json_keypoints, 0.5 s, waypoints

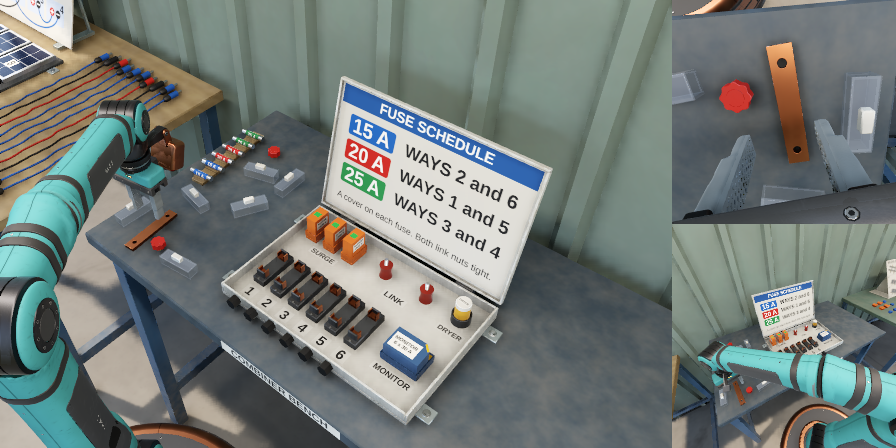R 502 155 66, 0 -1 -100, 20 98 -1, 51. Camera -330 -598 1032, 67 26 -70, 35 -94 -1
{"arm": {"points": [502.2, 155.3, 185.6, 495.0, 119.8, 65.8, 509.0, 189.3, 65.3]}}

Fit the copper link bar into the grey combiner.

{"arm": {"points": [501.4, 162.7, 168.8, 492.3, 128.5, 48.8, 510.1, 197.2, 48.8]}}
